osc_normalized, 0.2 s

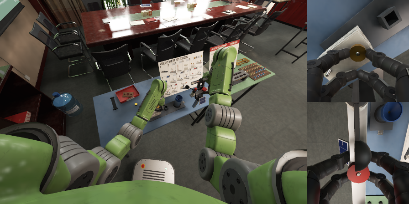R 596 -287 273, -1 0 -100, 86 51 -1, 16, tips 18 -15 145, 18 17 145, -18 17 145, -18 -16 145. L 517 16 115, 0 0 -100, -13 -99 0, 19, tips 19 17 147, 18 -18 147, -18 -6 142, -18 5 143. Base. Camera 106 6 807, 56 6 -83, 10 -99 0

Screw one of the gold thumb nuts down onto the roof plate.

[0.000, 0.000, 0.000, 0.000, 0.000, 0.000, 0.97, 0.000, 0.000, 0.000, 0.000, 0.000, 0.000, 0.000, 0.000, 0.000, 0.000, 0.000, 0.000, 0.010, 0.035, 0.000, 0.000, 0.003, -0.497, 0.91, 0.001, 0.077, 0.031, 0.000, -0.108, 0.041, 0.000, -0.041, 0.016, 0.000, 0.043, 0.018, 0.000, 0.000, 0.000]
